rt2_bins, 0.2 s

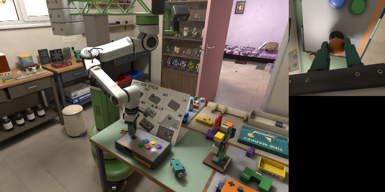R 444 -368 94, -1 0 -100, 25 -97 0, 33. Base. Camera 903 -1016 686, -46 78 -43, 86 50 -1

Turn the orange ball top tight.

0 128 128 128 128 129 46 178 128 128 128
